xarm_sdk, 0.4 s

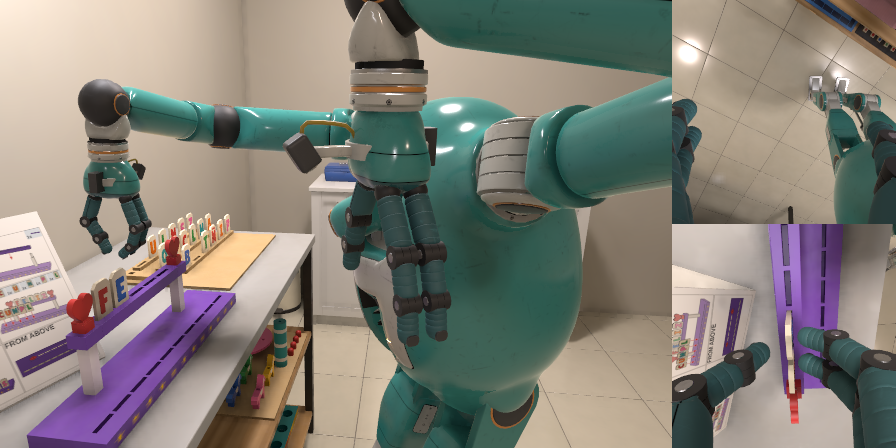R 539 -136 231, 4 -3 -100, -88 47 -5, 21, tips 0 -20 145, 12 19 147, -12 19 146. L 272 354 326, 0 0 -100, 0 -100 0, 126, tips 0 75 145, 12 -74 147, -12 -74 147. Base. Camera 431 703 488, -31 -91 -27, -95 32 0
right.set_servo_cartesian([539.0, -135.7, 231.3, -177.3, -0.3, -118.4])
right.set_gripper_position(142)
right.move_thumb(0.0, -19.6, 145.3)
right.move_index(11.5, 18.6, 146.6)
right.move_middle(-11.5, 18.7, 146.3)
left.set_servo_cartesian([272.3, 354.4, 325.9, 179.9, -0.1, 0.1])
left.set_gripper_position(850)
left.move_thumb(0.0, 75.1, 145.4)
left.move_index(11.5, -74.0, 146.5)
left.move_middle(-11.5, -74.1, 146.5)
base.move(0.0, 0.0, 0.0)

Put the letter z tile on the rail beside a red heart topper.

right.set_servo_cartesian([510.2, -218.2, 242.6, -175.8, -0.6, -120.4])
right.set_gripper_position(144)
right.move_thumb(0.0, -19.5, 145.2)
right.move_index(11.5, 18.7, 146.6)
right.move_middle(-11.5, 19.0, 146.3)
left.set_servo_cartesian([272.3, 354.0, 325.2, 180.0, 0.0, 0.1])
